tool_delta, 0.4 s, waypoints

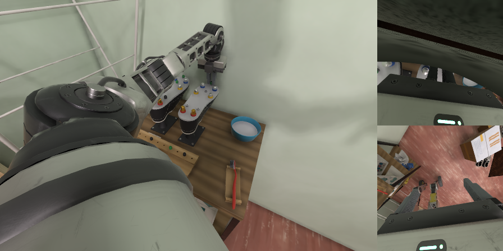R 431 264 -130, 0 100 0, 53 0 -85, 110. L 106 350 660, 9 98 19, 90 0 -44, 12. Base. Head 58 44. Camera 527, 0 69 72, 100 0 0

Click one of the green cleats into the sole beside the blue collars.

R501499500500500500500 L497500515500499500488 B500500500
